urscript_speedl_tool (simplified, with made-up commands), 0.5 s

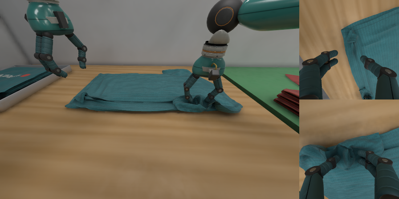R 180 219 321, 1 100 0, -98 1 21, 42, tips 0 -30 146, 12 29 147, -12 29 146. L -238 107 322, -1 100 1, 37 0 93, 55, tips 0 36 145, 12 -35 147, -12 -36 146. Base. Head -14 35. Camera 260, 0 57 82, 100 0 0

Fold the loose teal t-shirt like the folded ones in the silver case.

right: speedl(in_tool([0.000, 0.000, 0.000, 0.00, 0.00, 0.00]), a=5)
right: rq_move(207)
right: set_thumb([0.000, 0.016, 0.000])
right: set_index([0.000, -0.016, 0.000])
right: set_middle([0.000, -0.012, 0.000])
left: speedl(in_tool([0.000, 0.000, 0.000, 0.00, 0.00, 0.00]), a=5)
left: rq_move(143)
left: set_thumb([0.000, 0.000, 0.000])
left: set_index([0.000, 0.000, 0.000])
left: set_middle([0.000, 0.000, 0.000])
set_base([0.000, 0.000, 0.000])
set_head([0.00, 0.00])
